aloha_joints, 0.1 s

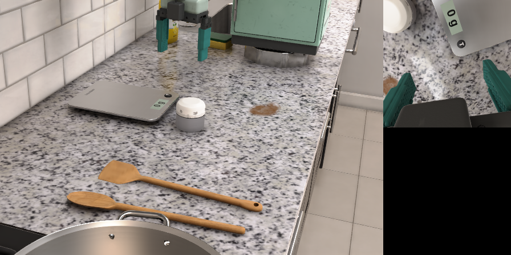R joints -21 56 -49 105 57 48 -47, 468 -142 137, 0 0 -100, -20 -98 0, 94. Camera 1604 241 520, -86 -27 -43, -32 95 5
[-0.361, 0.981, -0.848, 1.827, 1.001, 0.832, -0.812, 1.00]

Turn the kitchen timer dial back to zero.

[-0.420, 1.103, -0.895, 1.659, 1.049, 0.932, -0.383, 1.00]
